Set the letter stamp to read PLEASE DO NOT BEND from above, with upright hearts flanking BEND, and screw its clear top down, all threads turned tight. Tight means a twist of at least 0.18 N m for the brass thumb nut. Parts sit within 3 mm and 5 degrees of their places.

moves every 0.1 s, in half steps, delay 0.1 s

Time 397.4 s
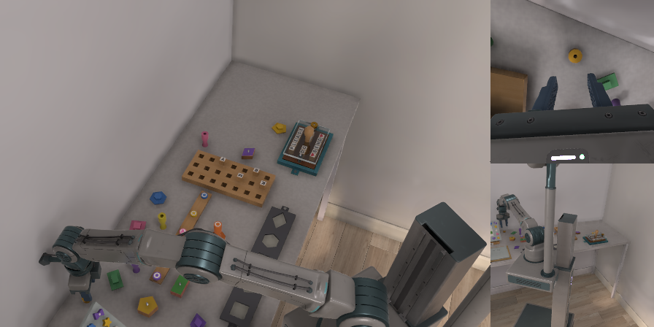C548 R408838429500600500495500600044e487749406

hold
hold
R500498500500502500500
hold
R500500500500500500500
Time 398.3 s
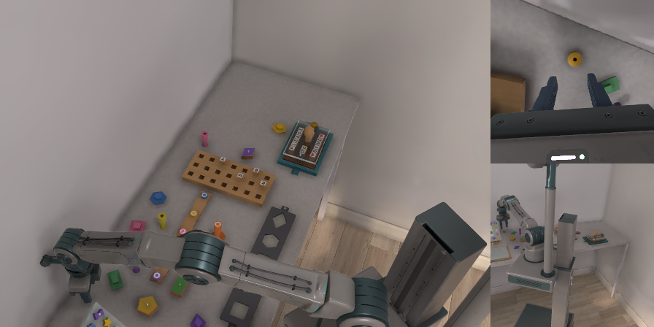C548 R407840430500600500496500600044e486752406

R477548507
R481552506
R491542504
R496528502
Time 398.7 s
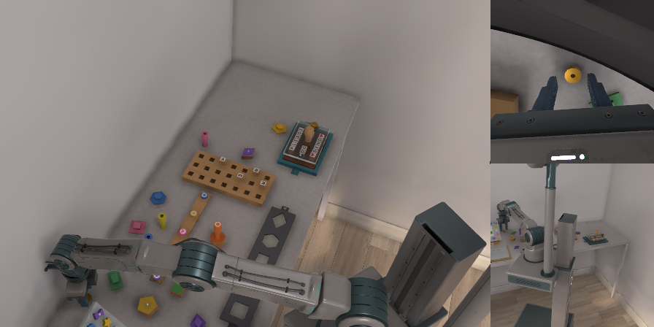C548 R403850431500600500496500600044e484765409

R498520501
R500512500
hold
hold
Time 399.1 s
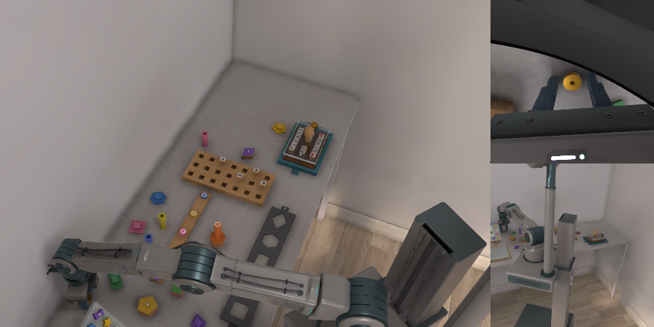C548 R403852431500600500496500600044e484767409

hold
R500500500500500500460
R500500500500500500460
R500500500500500500467
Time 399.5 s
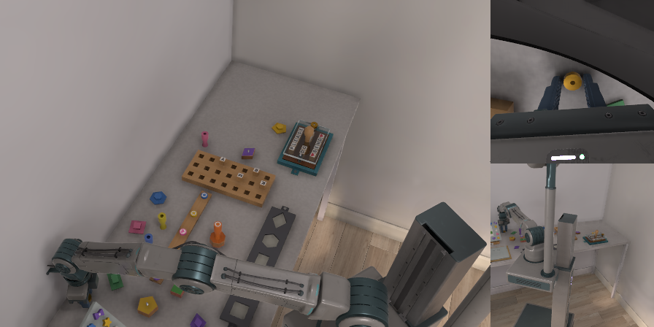C548 R403852431500600500496500600024e484767409

hold
R500498500
R500488500
R500472500
R500444500
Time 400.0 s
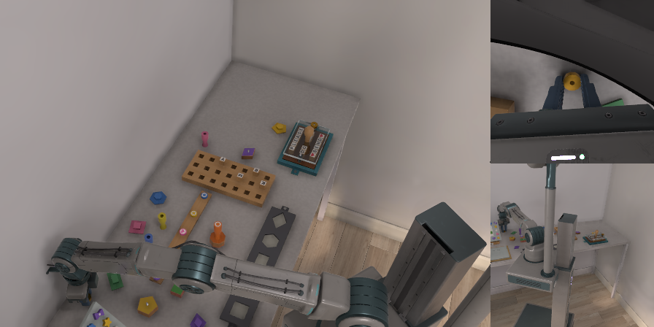C548 R403850431500600500496500600024e484765409

R501420502500498500500
R507402506500496500500
R519398514500492500500
R540408533500492500500
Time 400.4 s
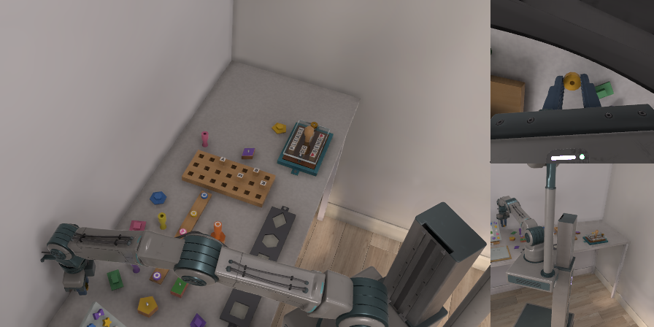C548 R405831432500600500493500600024e487751408

R562430550500492500500
R577460566499492498500
R583484572499492498500e539430521
R587498575499490498500
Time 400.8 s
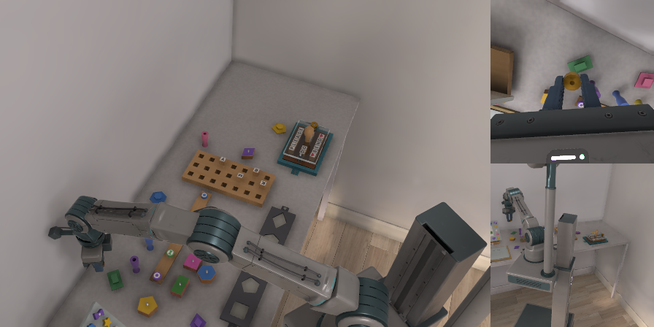C548 R419821445500600500487500599024e495733412

R587498575500490500500
R589498574500492500500
R588500572500492500500
R586500573500492500500
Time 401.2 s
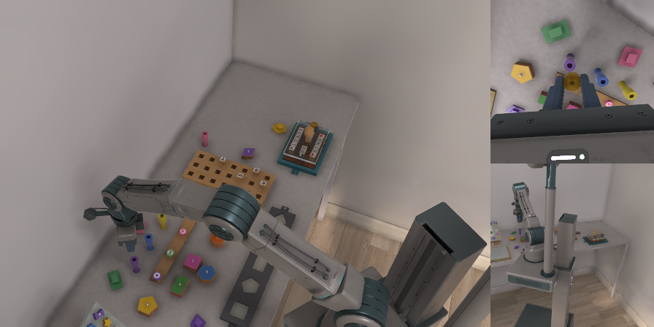C548 R438821460499600500480500598024e504722419

R586500573500492500500
R587498575501492497500
R587498575501492497500
R587500575500492500500
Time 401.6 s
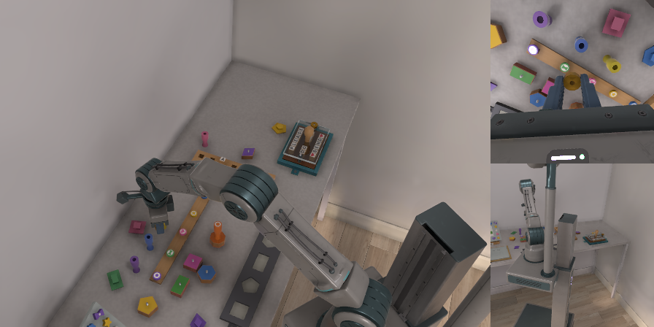C548 R456821476500600500474500597024e513716427

R587500575500492500500
R586500573500492500500
R585500571500490500500
R588498572500490500500
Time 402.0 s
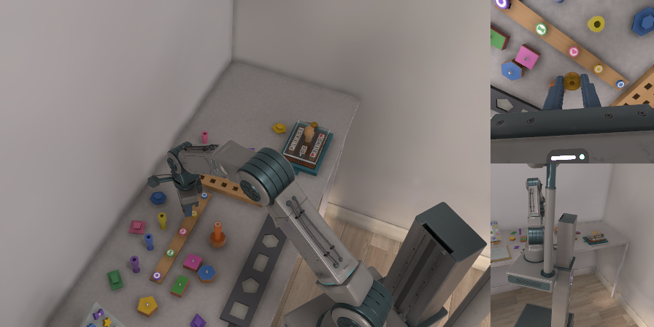C548 R475822491500600500468500595024e521713436

R589500574500492500500
R587500575500492500500
R586500573499492498500
R586500573502492499500
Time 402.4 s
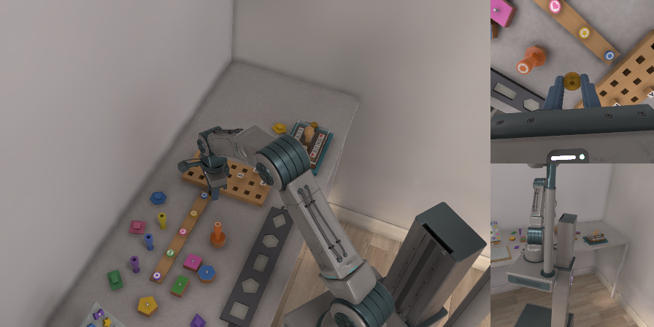C548 R496821509500600499461500592024e530713445

R586500573502492499500
R588500572500492500500
R589500574500492500500
R587498575500492500500
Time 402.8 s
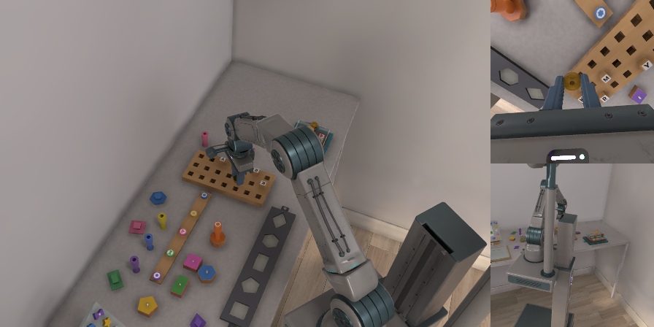C548 R512822523500600500457500590024e539715454

R586500573500492500500
R586500573500490500500
R587500575500490500500
R588500572500492500500
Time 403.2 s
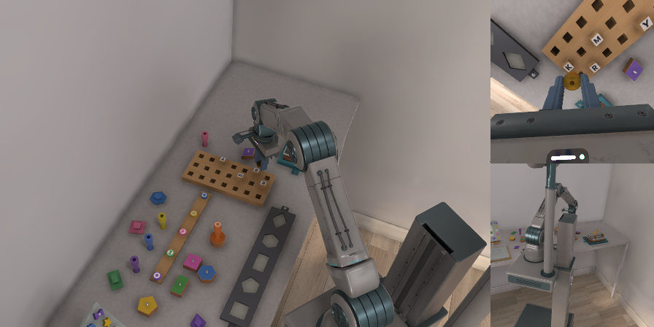C548 R530821538500600500450500587024e549721464

R586500573502492499500
R586500573502492499500
R585500571500492500500
R579500567500492500500
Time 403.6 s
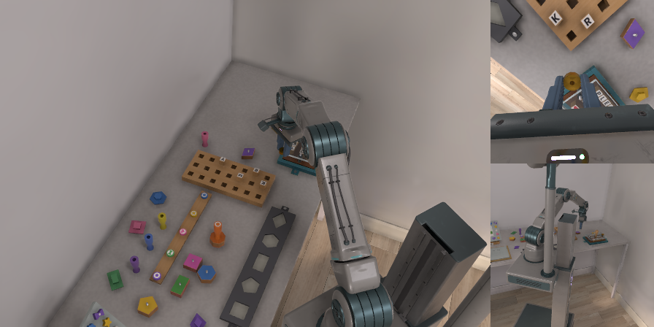C548 R548822554500600500445500584024e559730473

R569500558502494499500
R549500540502496499500
R530500525
R511498511500498500500
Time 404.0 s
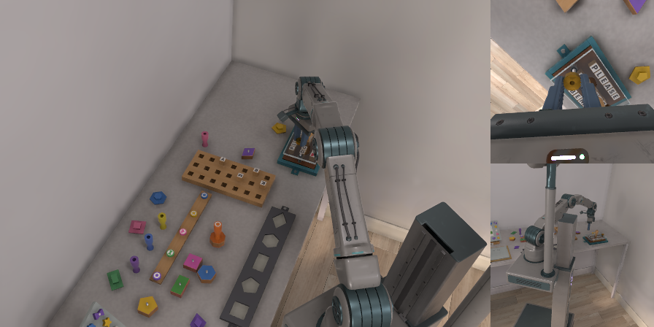C548 R560822563500600500443500582024e565738479

R503500503
hold
hold
R498510501
R498524501
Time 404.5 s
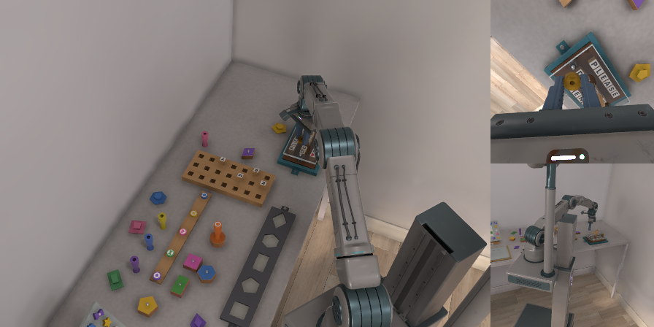C548 R560822563500600500442500582024e566739479

R498546501
R498560501
R500554500
R500536500
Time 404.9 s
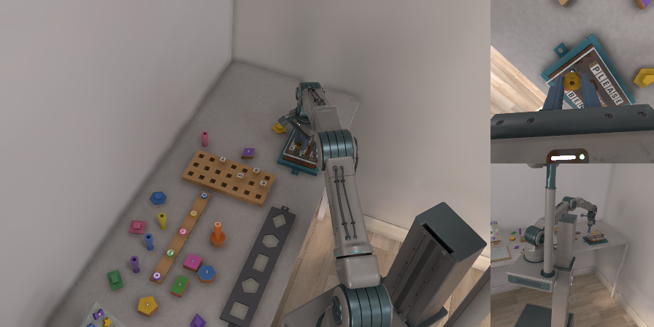C548 R560833564500600500442500582024e565745481

R501516497
hold
R500498500
hold
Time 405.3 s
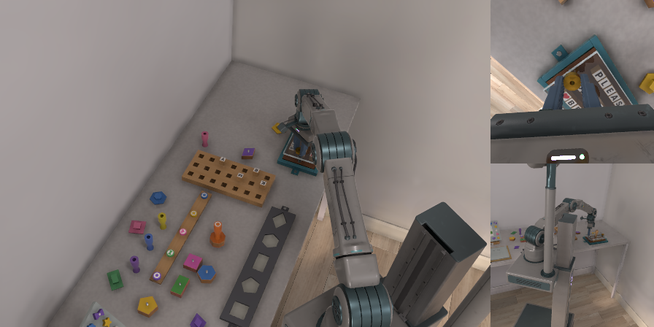C548 R560835564500600500442500582024e565745482

R500500500
R503502503
R506504504
R509504505
R509506505
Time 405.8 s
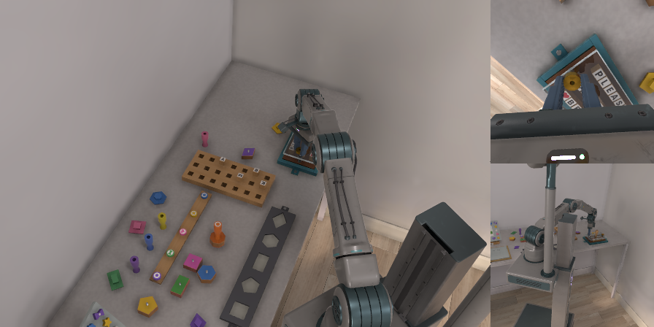C548 R561836564500600500442500582024e566747482

R505508502
R502510499
R500510500
R500512500
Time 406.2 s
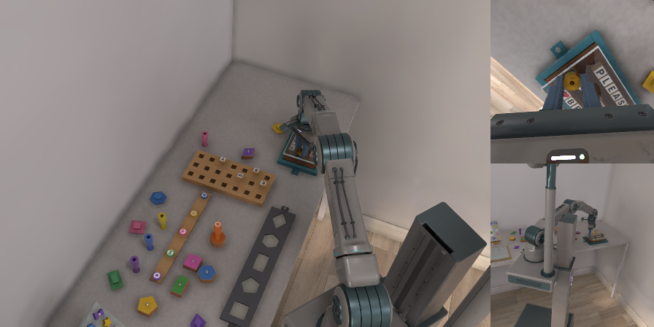C548 R562838565500600500442500582024e566748483

R500512500
R500510500
R499506498
hold
